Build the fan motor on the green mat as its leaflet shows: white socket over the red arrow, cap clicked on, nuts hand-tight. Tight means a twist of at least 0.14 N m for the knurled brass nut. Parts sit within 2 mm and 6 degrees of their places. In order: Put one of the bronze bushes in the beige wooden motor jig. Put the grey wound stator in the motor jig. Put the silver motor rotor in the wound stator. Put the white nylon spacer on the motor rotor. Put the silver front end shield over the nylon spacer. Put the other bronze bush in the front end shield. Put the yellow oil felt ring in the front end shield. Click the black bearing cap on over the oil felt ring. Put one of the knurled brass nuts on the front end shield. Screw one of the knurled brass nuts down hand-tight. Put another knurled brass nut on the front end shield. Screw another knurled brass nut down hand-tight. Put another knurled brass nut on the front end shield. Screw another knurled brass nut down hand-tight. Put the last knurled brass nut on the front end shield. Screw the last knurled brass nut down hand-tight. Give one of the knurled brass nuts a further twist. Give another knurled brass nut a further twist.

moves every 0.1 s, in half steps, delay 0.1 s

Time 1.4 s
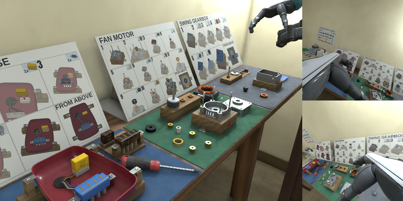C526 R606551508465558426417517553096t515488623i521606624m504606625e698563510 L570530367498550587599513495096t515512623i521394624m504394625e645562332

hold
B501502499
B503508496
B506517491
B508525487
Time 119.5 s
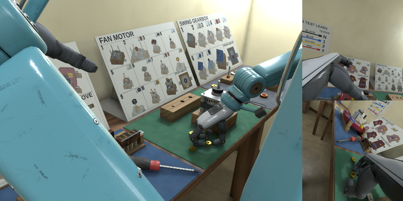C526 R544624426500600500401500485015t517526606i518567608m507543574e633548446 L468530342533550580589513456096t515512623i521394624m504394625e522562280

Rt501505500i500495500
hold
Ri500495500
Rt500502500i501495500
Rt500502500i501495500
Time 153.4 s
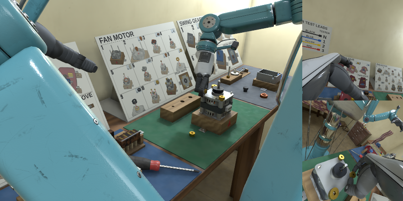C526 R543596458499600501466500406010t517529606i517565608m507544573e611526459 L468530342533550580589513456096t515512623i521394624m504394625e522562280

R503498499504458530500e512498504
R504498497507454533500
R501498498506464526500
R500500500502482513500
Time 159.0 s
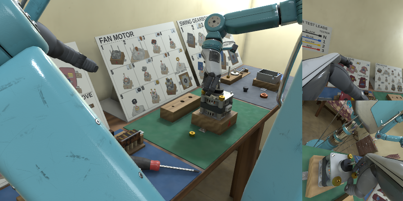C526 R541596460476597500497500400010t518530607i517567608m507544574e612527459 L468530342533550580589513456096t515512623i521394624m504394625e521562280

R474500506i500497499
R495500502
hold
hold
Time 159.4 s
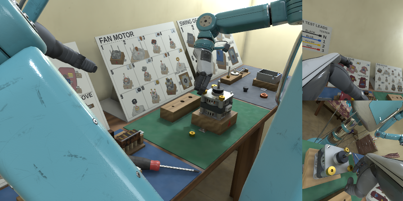C526 R539596461476597501497500400009t518530606i517565608m507544574e608527458 L468530342533550580589513456096t515512623i521394624m504394625e521562280

R503502481
R511502463
R533502468
R549500490t500499500
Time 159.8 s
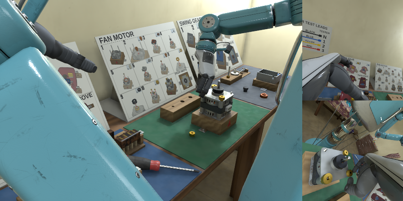C526 R543596456475597502497501400013t515527608i517565608m507544574e614527459 L467530342533550580589513456096t515512623i521394624m504394625e521562280

R535502515t502502499
R507500529t503503498
R470500527e454492493
R450500512t500501500
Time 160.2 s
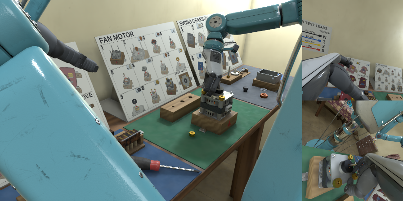C526 R543596460476597500497500400011t518529606i517567608m507544574e614527459 L468530342533550580589513456096t515512623i521394624m504394625e522562280

R463500489
R497500469
R532500470
R550498488t500499500
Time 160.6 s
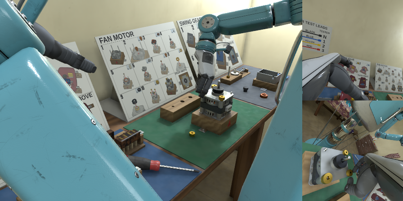C526 R542596456475597501497501400011t516528607i517565608m507544574e614527459 L468530342533550580589513456096t515512623i521394624m504394625e522562280

R536502513
R505502528t502503498
R469498529t501501499
R450500512
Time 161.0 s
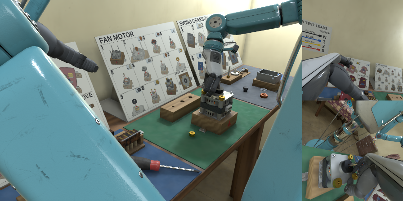C526 R542596460476597500497499400011t518529606i517567608m507544574e613527459 L468530342533550580589513456096t515512623i521394624m504394625e522562280

R464500487
R497502469
R533500472e547496514
R550498488t499500500
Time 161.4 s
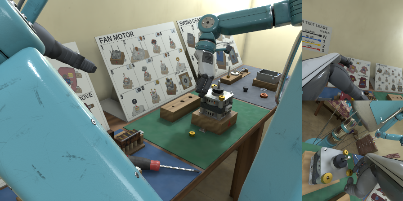C526 R542596456475597502497501400011t517528607i517565608m507544574e614527459 L468530342533550580589513456096t515512623i521394624m504394625e522562280

R536500513
R506500526t501502499
R470500527
R450500512
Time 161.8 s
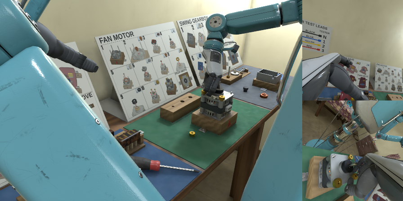C526 R544596460476597500497500400011t517529606i517567608m507544574e614527459 L468530342533550580589513456096t515512623i521394624m504394625e522562280

R465500490
R497500469
R532500470
R550500488
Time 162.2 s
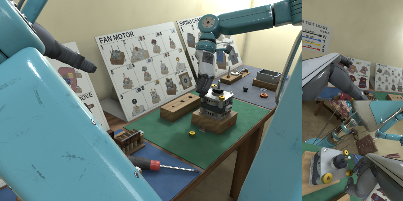C526 R543596456475597502497501400013t515527608i517565608m507544574e614527459 L468530342533550580589513456096t515512623i521394624m504394625e521562280

R535502515
R504500530t503503498
R470498527t501501499
R451500510
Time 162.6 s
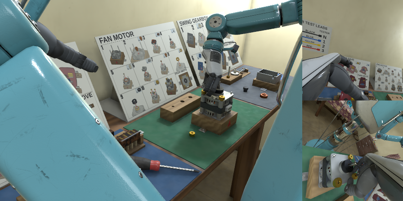C526 R544596460476597500497499400011t518529606i517567608m507544574e614527459 L468530342533550580589513456096t515512623i521394624m504394625e521562280

R463500489
R497500469e513496505
R532500470
R550500488
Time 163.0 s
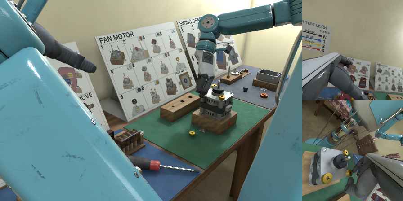C526 R543596456475597502497501400012t515527608i517565608m507544574e614527459 L468530342533550580589513456096t515512623i521394624m504394625e521562280

R536502513
R507500529
R469498529
R451500510
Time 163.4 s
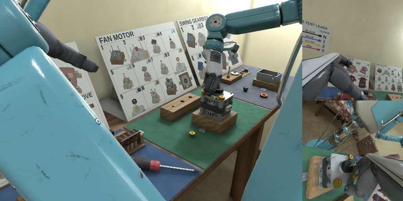C526 R543596460476597500497500400011t518529606i517567608m507544574e614527459 L468530342533550580589513456096t515512623i521394624m504394625e522562280

R463500489
R496502470
R531500471
R550500488
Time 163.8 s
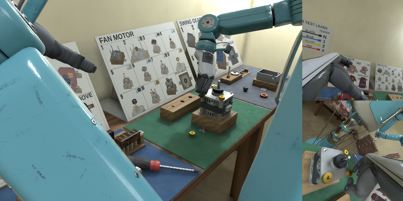C526 R543596456475597502497501400012t515527607i517565608m507544574e614527459 L468530342533550580589513456096t515512623i521394624m504394625e522562280

R536502513
R506500526
R470498527
R449500514e438494489
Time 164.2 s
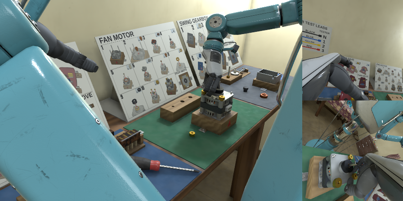C526 R544596460476597500497500400011t518529606i517567608m507544574e614527459 L468530342533550580589513456096t515512623i521394624m504394625e522562280

R460500510
R485500506
hold
hold
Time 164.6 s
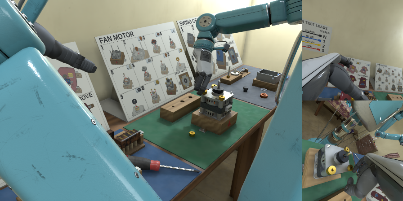C526 R539596461476597501497500400010t518529606i517565608m507544574e608526458 L468530342533550580589513456096t515512623i521394624m504394625e521562280

R502502479
R511504463
R534502471
R549498490
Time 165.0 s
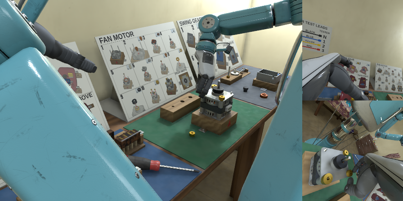C526 R542596456475597502497501400011t516528607i517565608m507544574e614527459 L467530342533550580589513456096t515512623i521394624m504394625e521562280

R536500513
R505500528
R469500529
R449500511
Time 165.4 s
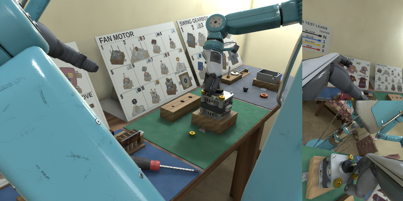C526 R543596460476597500497500400011t518529606i517567608m507544574e614527459 L468530342533550580589513456096t515512623i521394624m504394625e521562280

R463500489
R497500469
R534500471e547496514
R550500488
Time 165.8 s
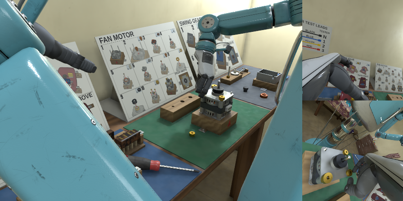C526 R543596456475597502497501400012t515527607i517565608m507544574e614527459 L468530342533550580589513456096t515512623i521394624m504394625e521562280

R536502513
R506502526
R469498529
R450500512
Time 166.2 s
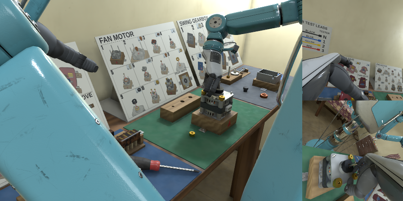C526 R542596460476597500497500400011t518529606i517567608m507544574e613527459 L468530342533550580589513456096t515512623i521394624m504394625e521562280

R465500490
R497500469
R532500470
R550500488
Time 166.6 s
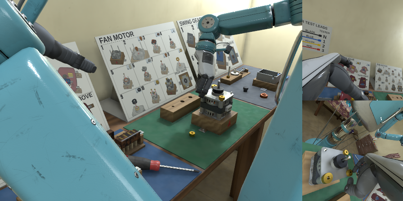C526 R543596456475597502497501400012t515527607i517565608m507544574e614527459 L468530342533550580589513456096t515512623i521394624m504394625e521562280

R536502513
R505500528
R470498527
R451500510
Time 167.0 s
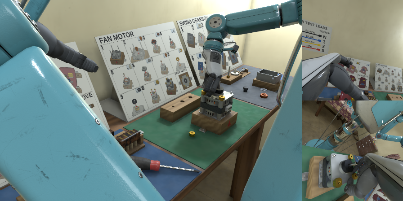C526 R544596460476597500497499400011t518529606i517567608m507544574e614527459 L468530342533550580589513456096t515512623i521394624m504394625e521562280

R465500490e469494495
R497500469
R531500471
R550500488
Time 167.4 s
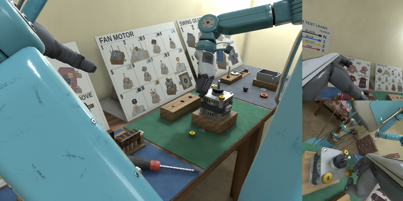C526 R543596456475597502497501400012t515527607i517565608m507544574e614527459 L468530342533550580589513456096t515512623i521394624m504394625e522562280

R536502513
R506500526
R469498529
R450500512
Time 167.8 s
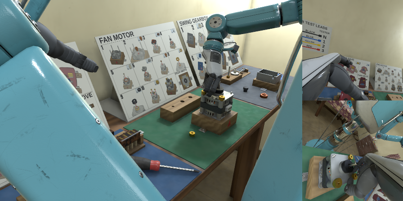C526 R542596460476597500497500400011t518529606i517567608m507544574e613527459 L468530342533550580589513456096t515512623i521394624m504394625e522562280

R465500490
R497502469
R532500470
R550498488
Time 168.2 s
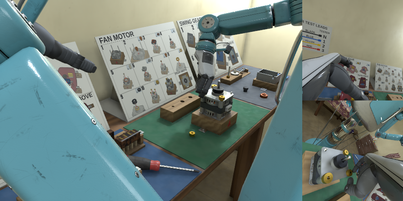C526 R543596456475597502497501400012t515527608i517565608m507544574e614527459 L468530342533550580589513456096t515512623i521394624m504394625e522562280

R536502513
R505502528
R470500527
R451500510e442494489
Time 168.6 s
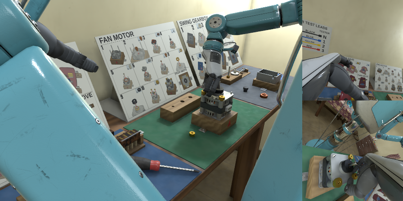C526 R543596460476597500497500400011t518529606i517567608m507544574e614527459 L468530342533550580589513456096t515512623i521394624m504394625e522562280

R462498491502500501500
R496500470
R532500470
R550500488
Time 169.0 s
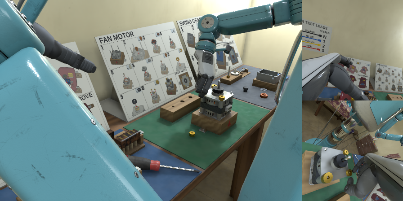C526 R542596456475597502497501400012t514527608i517565608m507544574e613527459 L468530342533550580589513456096t515512623i521394624m504394625e522562280

R538502514
R510500528
R471498528
R449500514
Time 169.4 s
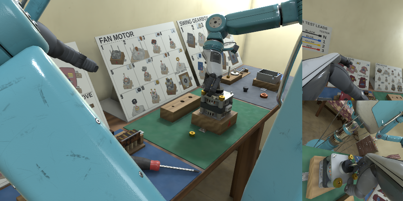C526 R545596460476597500498499400011t518529606i518567607m507544574e614527459 L468530342533550580589513456096t515512623i521394624m504394625e522562280

R453500511
hold
Ri500499500
hold
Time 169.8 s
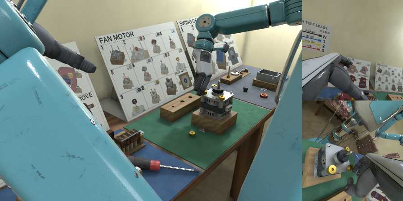C526 R539596461476597501498500400010t518529606i517565608m507544574e608527457 L468530342533550580589513456096t515512623i521394624m504394625e522562280

hold
R498500499
R501500489
R507500470
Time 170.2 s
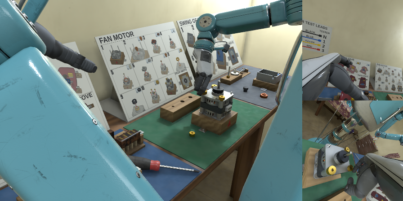C526 R539596460476597501498500400010t518529606i518565608m507544574e608527458 L468530342533550580589513456096t515512623i521394624m504394625e522562280

R522500464e539498512
R544500478
R544500503
R527502521
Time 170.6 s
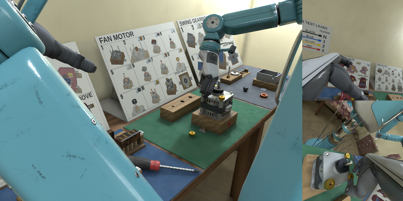C526 R546596457476597501498500400010t517529607i518564608m507544574e617526460 L468530343533550580589513456096t515512623i521394624m504394625e522562280

R488498530
R455500521
R449500511
R463500510
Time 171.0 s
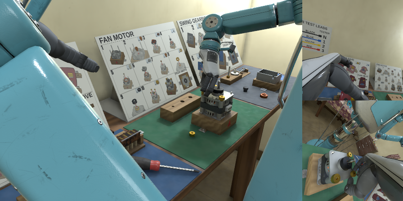C526 R540596460476597500498500400011t518529606i517566608m507544574e609527458 L468530342533550580589513456096t515512623i521394624m504394625e522562280

R489500503
hold
hold
hold
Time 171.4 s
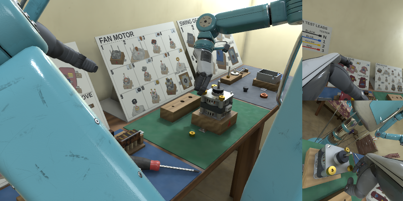C526 R539596461476597501498500400010t518529606i517565608m507544574e608527458 L468530342533550580589513456096t515512623i521394624m504394625e522562280

hold
R499502502
hold
hold
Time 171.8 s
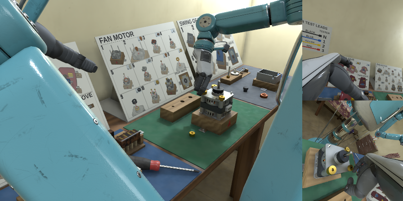C526 R539596461476597501498500400010t518529606i517565608m507544574e607527457 L468530342533550580589513456096t515512623i521394624m504394625e522562280

hold
R499482490500528496500t500497500i500503499
R495466479499556493500
R494472465498568492500i500503500e570486522
R491488454495570493500e556488514
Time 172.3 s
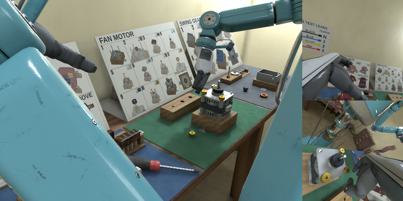C526 R538592458480598507472501404014t518527606i517567607m507544574e617525461 L468530342533550580589513456096t515512623i521394624m504394625e522562280

R487502448495572493500
R487512448494570494500
R489522453493570496500
R491528459491570495500
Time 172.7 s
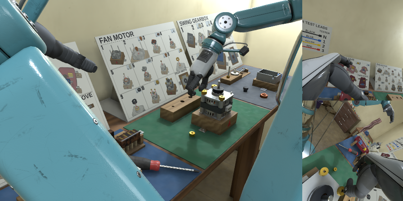C526 R536594447492599512424501435015t518526606i517568608m507544574e624524462 L468530342533550580589513456096t515512623i521394624m504394625e522562280

R492536464491570495500
R493542471490570497500
R494546478491572500500
R496548486491572500500
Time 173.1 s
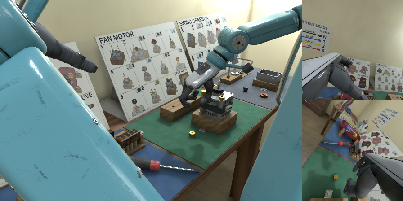C526 R535602441499600507403501475015t518526606i517568608m507544574e626533458 L468530342533550580589513456096t515512623i521394624m504394625e522562280

R497550494493572501500
R499552497493570501500
R500546500495556502500
R502536501497538501500
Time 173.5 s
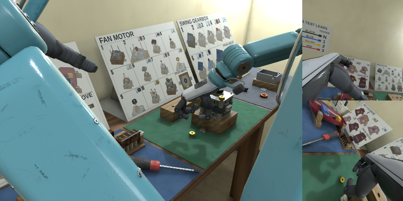C526 R534613439500600501404500528015t518526606i517568608m507544574e627546448 L468530342533550580589513456096t515512623i521394624m504394625e522562280

R502520501499520502500
hold
hold
hold
